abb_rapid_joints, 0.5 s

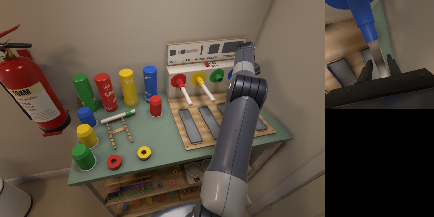R joints 33 63 24 -22 79 -32, 602 -452 135, -1 -43 -90, 0 -90 43, 38. Torso joints 407. Base. Head -12 44. Camera 22 135 637, 70 -15 -70, -21 -98 0
MoveAbsJ [33.3,63.2,24.2,-21.8,79.1,-31.6], vmax, fine, tool0;
g_MoveTo 37.9;
Set_torso [407.1];
Set_base [0.0,0.0,0.0];
Set_head [-12.1,44.0];

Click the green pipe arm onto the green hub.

MoveAbsJ [31.2,54.8,34.5,-20.6,77.9,-25.6], vmax, fine, tool0;
